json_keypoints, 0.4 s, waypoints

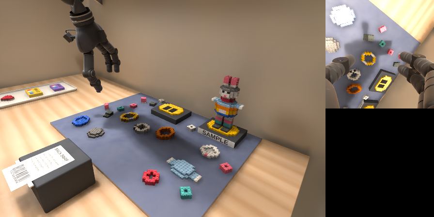R 758 -62 175, 33 9 -94, 83 45 33, 90, tips 0 -62 177, 15 50 178, -15 50 178. Base. Camera 417 -638 356, 67 60 -43, 68 -74 2
{"arm": {"points": [717.7, -72.7, 287.9, 712.1, -87.0, 156.8, 802.9, -37.8, 193.5], "thumb": [0.0, -62.1, 176.7], "index": [15.2, 50.0, 177.8], "middle": [-15.2, 50.1, 177.8]}, "base": [0.0, 0.0, 0.000]}

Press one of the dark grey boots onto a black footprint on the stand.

{"arm": {"points": [726.3, -55.3, 231.6, 748.7, -43.5, 108.3, 815.0, -37.5, 144.1], "thumb": [0.0, -46.3, 173.2], "index": [15.2, 29.2, 160.1], "middle": [-15.2, 29.2, 160.1]}, "base": [0.0, 0.1, 0.000]}
